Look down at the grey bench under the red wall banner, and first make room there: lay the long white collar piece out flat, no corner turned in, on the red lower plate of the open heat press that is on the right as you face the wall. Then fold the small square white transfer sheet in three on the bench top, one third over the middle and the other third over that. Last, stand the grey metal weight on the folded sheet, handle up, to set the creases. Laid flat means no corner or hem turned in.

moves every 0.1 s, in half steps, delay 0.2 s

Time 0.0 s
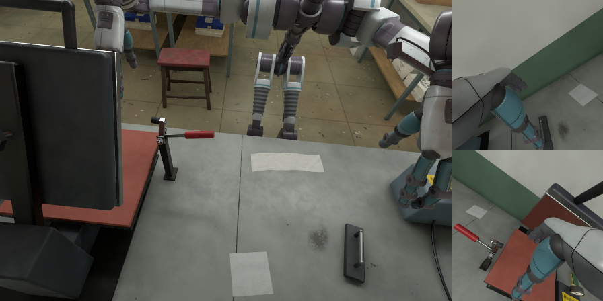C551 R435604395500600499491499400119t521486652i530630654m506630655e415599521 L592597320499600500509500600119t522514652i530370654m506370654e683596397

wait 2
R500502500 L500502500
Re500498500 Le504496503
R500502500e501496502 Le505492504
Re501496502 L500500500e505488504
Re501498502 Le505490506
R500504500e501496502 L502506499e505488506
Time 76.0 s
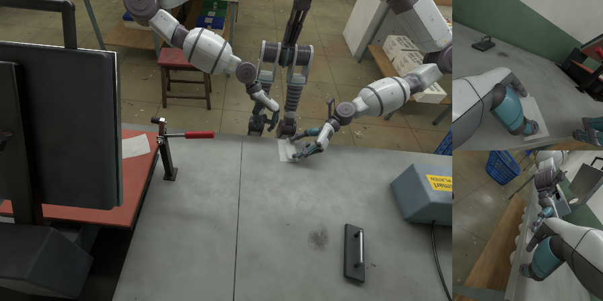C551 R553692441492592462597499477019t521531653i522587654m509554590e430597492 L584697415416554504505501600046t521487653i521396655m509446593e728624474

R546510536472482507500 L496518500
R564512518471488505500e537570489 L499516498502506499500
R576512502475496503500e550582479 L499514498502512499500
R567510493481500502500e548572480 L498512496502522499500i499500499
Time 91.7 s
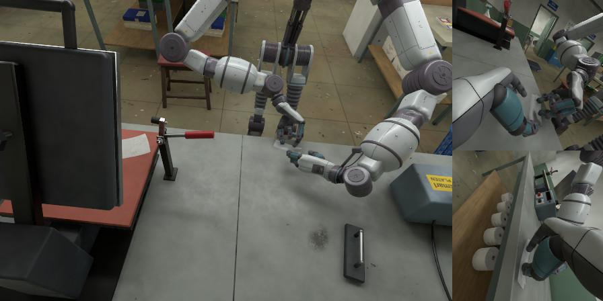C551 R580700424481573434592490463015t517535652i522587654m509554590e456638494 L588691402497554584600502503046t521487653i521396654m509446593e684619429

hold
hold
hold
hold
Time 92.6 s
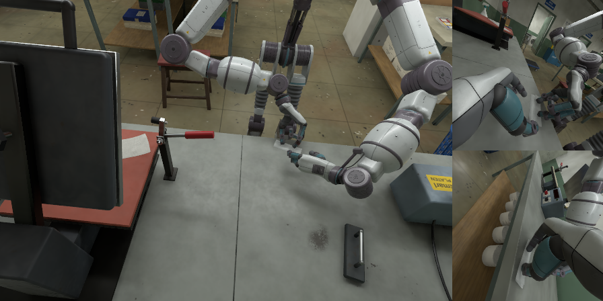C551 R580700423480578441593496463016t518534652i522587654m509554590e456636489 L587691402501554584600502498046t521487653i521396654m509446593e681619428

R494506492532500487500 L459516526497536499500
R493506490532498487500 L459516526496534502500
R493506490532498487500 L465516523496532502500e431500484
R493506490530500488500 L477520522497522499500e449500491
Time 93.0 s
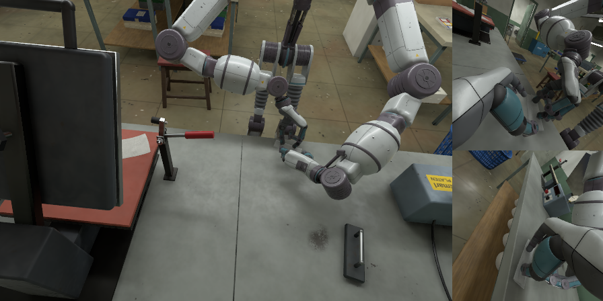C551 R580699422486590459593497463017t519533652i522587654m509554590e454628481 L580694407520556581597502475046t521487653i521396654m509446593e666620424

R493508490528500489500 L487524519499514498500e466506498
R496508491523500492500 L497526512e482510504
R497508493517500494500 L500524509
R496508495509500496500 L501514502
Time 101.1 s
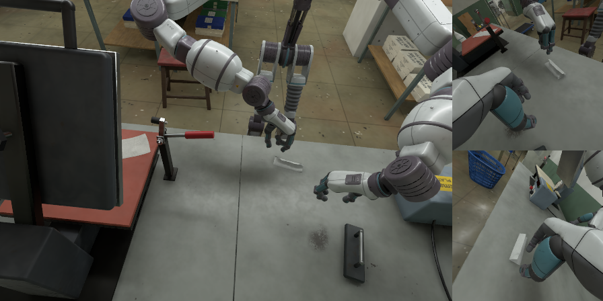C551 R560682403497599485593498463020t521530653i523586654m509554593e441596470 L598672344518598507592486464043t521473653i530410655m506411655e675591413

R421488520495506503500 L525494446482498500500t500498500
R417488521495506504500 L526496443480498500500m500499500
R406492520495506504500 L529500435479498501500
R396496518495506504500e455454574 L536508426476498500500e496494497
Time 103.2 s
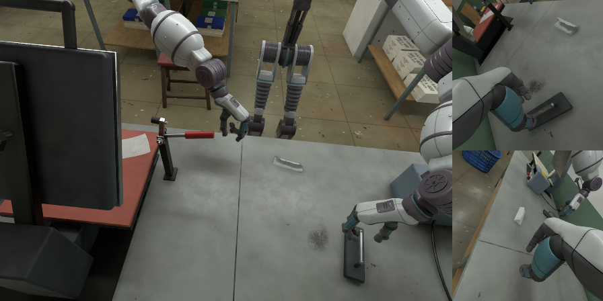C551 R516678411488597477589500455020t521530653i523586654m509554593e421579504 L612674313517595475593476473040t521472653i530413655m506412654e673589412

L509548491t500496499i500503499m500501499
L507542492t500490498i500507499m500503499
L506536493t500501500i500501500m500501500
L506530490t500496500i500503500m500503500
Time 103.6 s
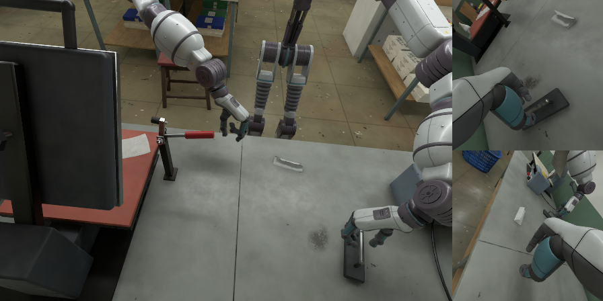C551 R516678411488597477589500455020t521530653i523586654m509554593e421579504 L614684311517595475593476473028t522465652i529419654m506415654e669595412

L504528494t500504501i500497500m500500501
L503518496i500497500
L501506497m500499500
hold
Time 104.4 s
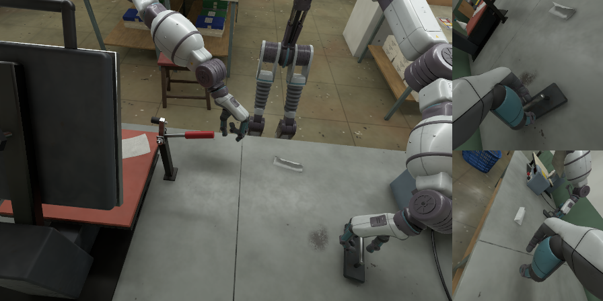C551 R515678411488597477589500455020t521530653i523586654m509554593e421579504 L615689310517595475593476473030t522467653i530417654m506417654e664598412

Lt500496500i500504500m500505500
Lt500497500i500504500m500505500
Lt500497500i500504500m500505500
Lt500497500i500504500m500505500
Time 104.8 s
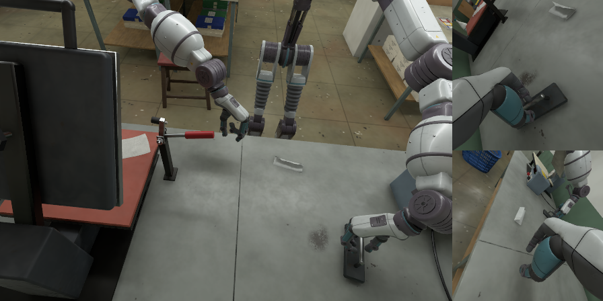C551 R516678411488597477589500455020t521530653i523586654m509554593e421579504 L615689310517595475593476473019t522462653i529422654m506423654e664598412

Lt500496500i500504500m500505500
Li500504500m500501500
Lt499496500i500504500
Lt499501500i500504500
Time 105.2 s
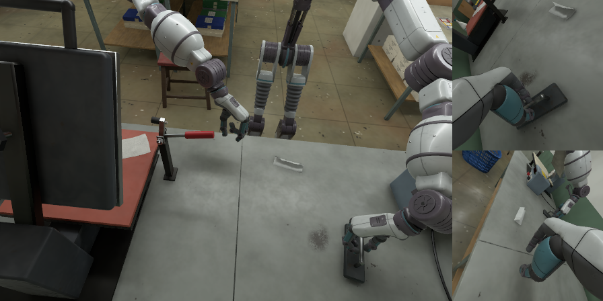C551 R515678411488597477589500455020t521530653i523586654m509554593e421579504 L615689310517595475593476473011t522458653i529426654m506427655e664598412

Li500504500
Li500505500
Lt501494499i500503499m500503499
Lt502484495i500508496m500506497
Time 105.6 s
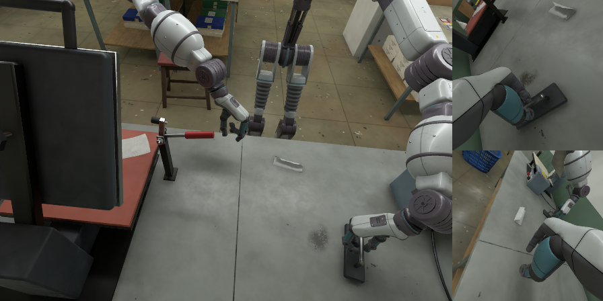C551 R515678411488597477589500455020t521530653i523586654m509554593e421579504 L615689310517595475593476473009t521458653i529431655m506427655e664598412

Lt503476491i500513493m500508496
Lt503476491i500515493m501509496
Lt502478492
hold
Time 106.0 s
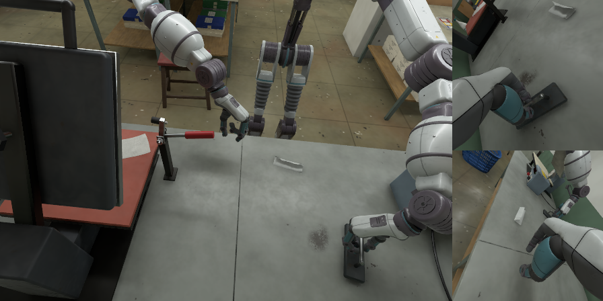C551 R516678411488597477589500455020t521530653i523586654m509554593e421579504 L616690310517595475593476473003t522453652i531432653m506428654e664598412

hold
L498478501i498513495
L498456501e525474497
L497432504498498501500e541462498
L494420512498494501500e552458502
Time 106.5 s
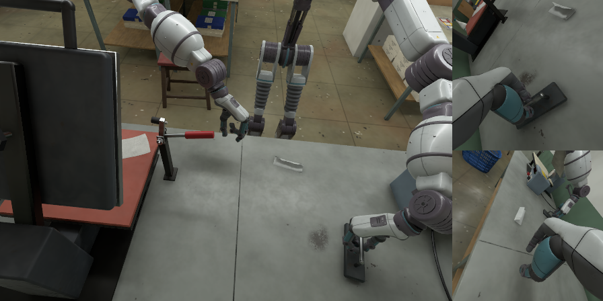C551 R516678411488597477589500455020t521530653i523586654m509554593e421579504 L615688310517595475593476473003t522453652i529431654m506428655e666596412

L483426539501482502500
L473450564503472501500
L467472575500466500500
L465484576498462501500
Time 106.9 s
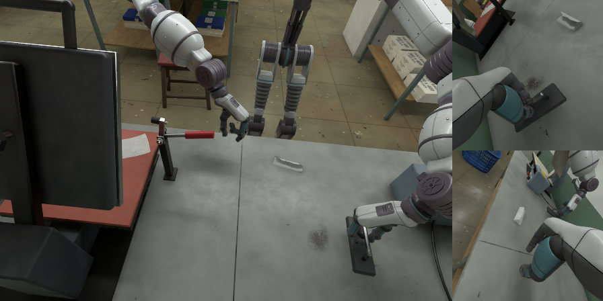C551 R515678411488597477589500455020t521530653i523586654m509554593e421579504 L613676314520595476595476482003t522453652i529430654m506428654e675590413

L465490576499462503500e559486521
L466492578502462504500e545484516
L466490578501462502500e537482513
L466492578501462502500e532486511
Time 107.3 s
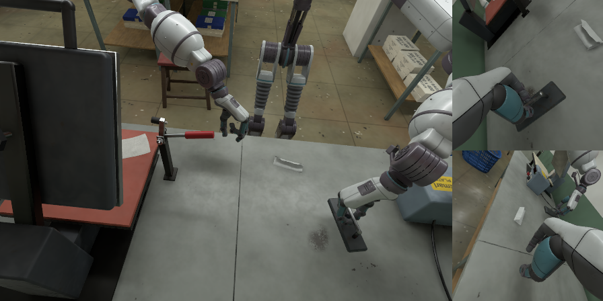C551 R516678411488597477589500455020t521530653i523586654m509554593e421579504 L606674332526595483596476511003t522452652i529430654m506428655e693587419

L465492576501462502500e524490509
L464490574501462502500e517496508
L466488574501462502500e512500507
L467490575501462502500e507506506
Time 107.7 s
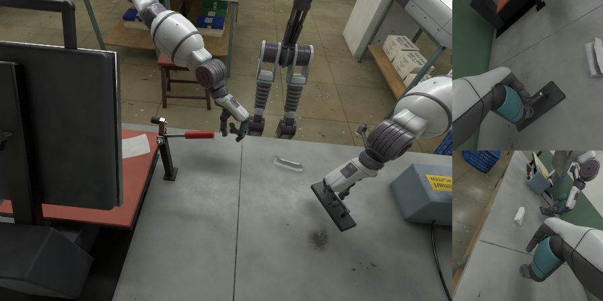C551 R516678411488597477589500455020t521530653i523586654m509554593e421579504 L599675348529595491590476537003t522452652i529430654m506428655e698585421

L466492578500462500500e502510504
L466492578500462500500e496516502
L465488576500462500500e491518500
L467490575500462500500e486520498
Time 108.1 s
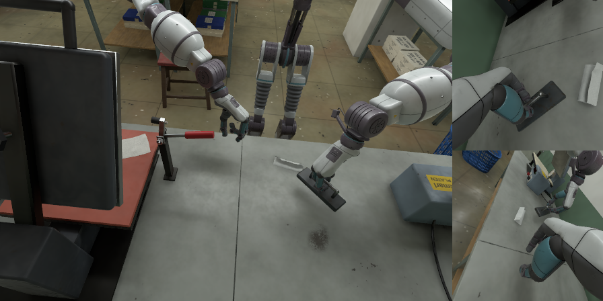C551 R516678411488597477589500455020t521530653i523586654m509554593e421579504 L594674362530595498578476557003t522452652i529430654m506428655e699587422

L464490574500464500500e480520496
L467490575500464500500e476522496
L467490575500462500500e471524494
L469490574500462500500e468526493
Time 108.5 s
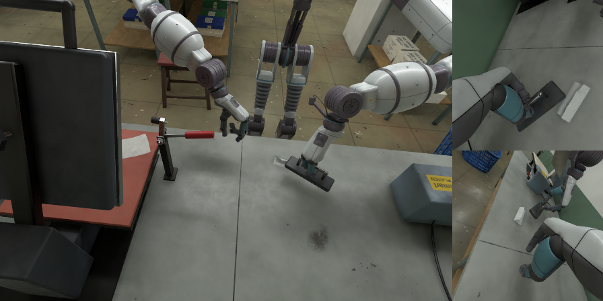C551 R516678411488597477589500455020t521530653i523586654m509554593e421579504 L586674380529595507557477578003t522452652i529430654m506428655e696593422

L471492569502466499500e465526492
L474492561501470497500e465524492
L476490553501474497500e466520494
L481490544499478498500e471516496
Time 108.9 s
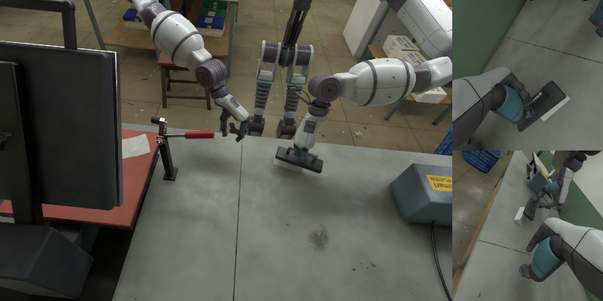C551 R516678411488597477589500455020t521530653i523586654m509554593e421579504 L581674393526595514538476589003t522452652i529430654m506428655e692597422

L488490526500488500500e482508495
Le492502497
hold
hold
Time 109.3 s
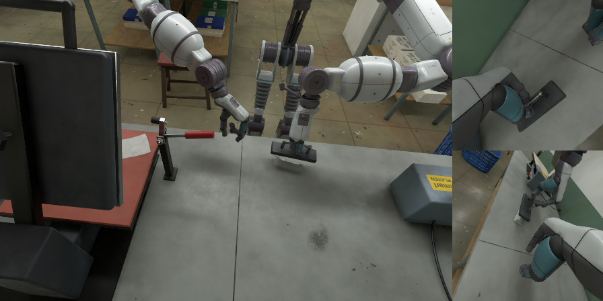C551 R515678411488597477589500455020t521530653i523586654m509554593e421579504 L578674401525595517526476594003t523452652i529430654m506428655e686602421

L496508497500506500500e497500499
L494524496500512500500i500516493m500508496e496504500
L495530494500512500500e496508502
L495526489498510501500e496506502
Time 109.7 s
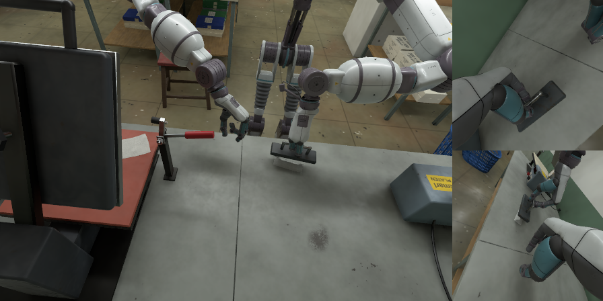C551 R516678411488597477589500455020t521530653i523586654m509554593e421579504 L577677400525595517529476593003t523452652i529430654m506428655e686602421

L496524491e494506501
L495520494500504500500e494508501
L497514495500502500500e494508501
L498510496e496506502
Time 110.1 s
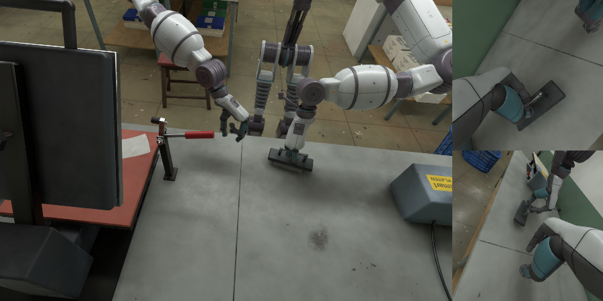C551 R516678411488597477589500455020t521530653i523586654m509554593e421579504 L576685398527595515535476591003t523452652i529430654m506428655e685605422

L498508496e496504502
L497508499e496504502
Le497500499
hold
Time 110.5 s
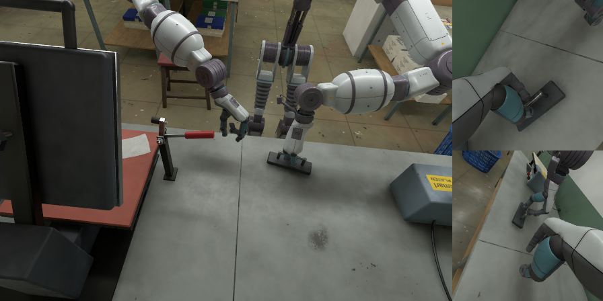C551 R516678411488597477589500455020t521530653i523586654m509554593e421579504 L576689397527595515535476591003t522452652i529431654m506428654e684607422

L500494500
L500494500
L501502502t500484494i500512495m500506497
L501502502t500495498i500504498m500502499
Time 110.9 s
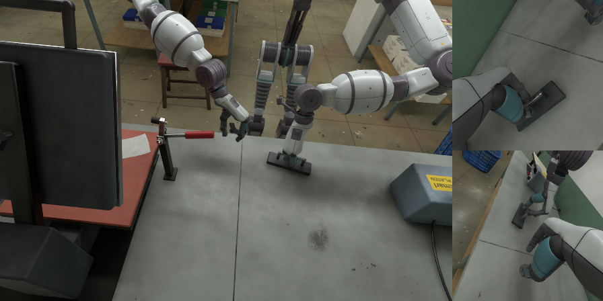C551 R516678411488597477589500455020t521530653i523586654m509554593e421579504 L576689397527595515535476591002t522452652i529431654m506428654e684607422

Lt500501500i500499500m500499500
hold
Lt500502500i500499500m500499500
Li500499500m500498500
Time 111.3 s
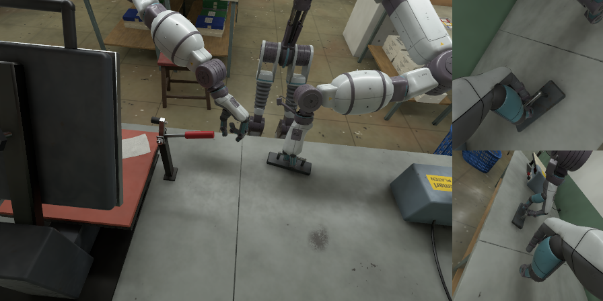C551 R516678411488597477589500455020t521530653i523586654m509554593e421579504 L576690397527595515535476591005t522453652i529430654m506427654e684607423

Lt500503500i500496500m500497500
Lt500508500i500491500m500493500
Lt500512501i500489501m500491500
Lt499513501i500488501m500489500
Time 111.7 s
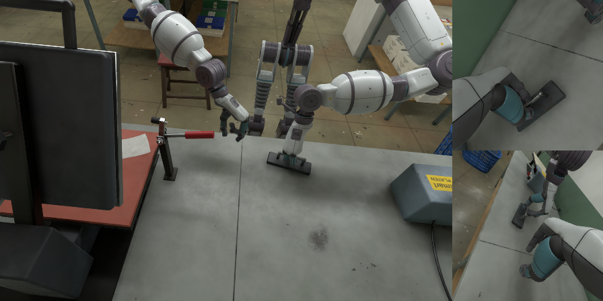C551 R516678411488597477589500455020t521530653i523586654m509554593e421579504 L576689397527595515535476591012t522457652i529425654m506424654e684607423

Lt499511501i500491501m500491501
Lm500495500
hold
hold
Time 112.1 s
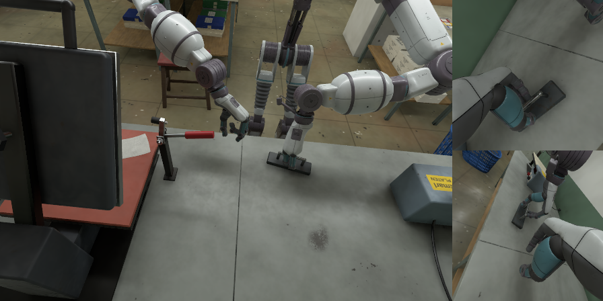C551 R516678411488597477589500455020t521530653i523586654m509554593e421579504 L576689397527595515535476591038t521471653i529413655m506412655e684607423

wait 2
L499496498
L494482496
L490464494e495480489
L491448491e498470487
L502438490499500503500e512468492
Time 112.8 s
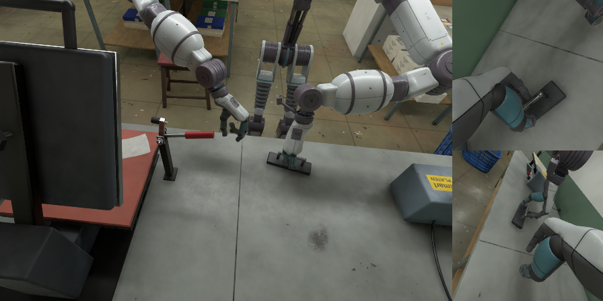C551 R516678411488597477589500455020t521530653i523586654m509554593e421579504 L575687397526595515535476591040t521472653i529412655m506412654e684605421

L534436488497504508500e555464509
L570436485498508514500e600458528
L594436484498510519500e625454549
L601440485496510520500e630452565
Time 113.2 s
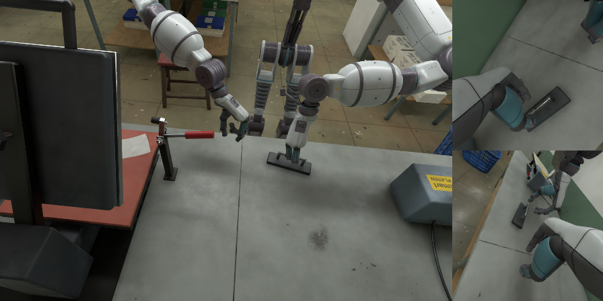C551 R515678411489597477589500455020t521530653i523586654m509554593e421579504 L579675394523596513538479590040t521472653i529412655m506412654e694597423

L601442483496508520500e625452573
L592448485498508519500e612454578
L574460489498506514500e586462565
R499498498 L555468490498504510500
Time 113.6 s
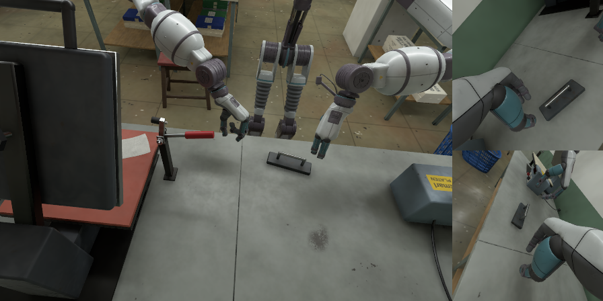C551 R516678411488597477589500455020t521530653i523586654m509554593e421579504 L599662391511599509546487588040t521472653i529412655m506412654e720588438

L529486495501504506500
hold
hold
hold
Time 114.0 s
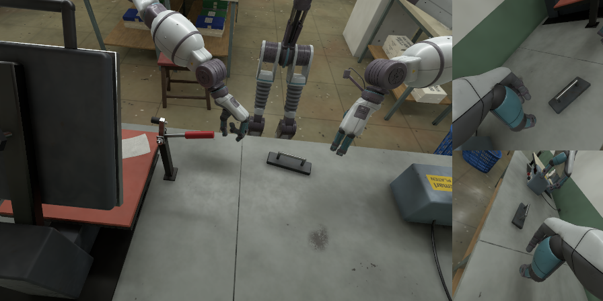C551 R516678411488597477589500455020t521530653i523586654m509554593e421579504 L608657389504600507550492586040t521472653i529412655m506412654e728584445

L500500500
hold
hold
hold
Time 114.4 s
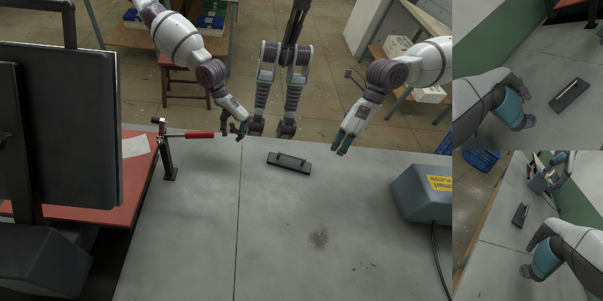C551 R515678411488597477589500455020t521530653i523586654m509554593e421579504 L608657389504600508550491586040t521472653i529412655m506412654e728584444

hold
hold
hold
hold
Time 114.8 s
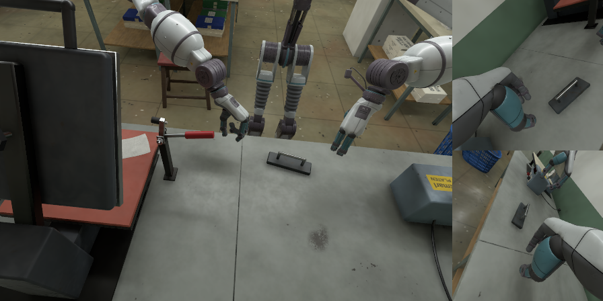C551 R515678411488597477589500455020t521530653i523586654m509554593e421579504 L608657389504600508550491586040t521472653i529412655m506412654e728584444

hold
hold
hold
hold
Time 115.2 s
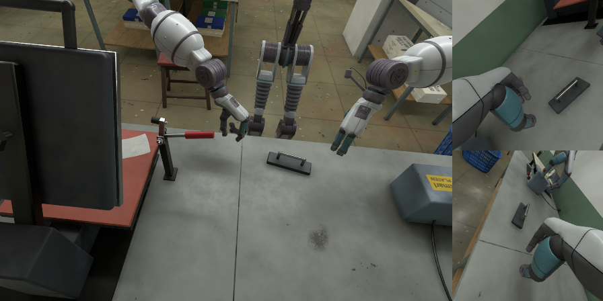C551 R515678411488597477589500455020t521530653i523586654m509554593e421579504 L608657389504600508550491586040t521472653i529412655m506412654e728584444

done
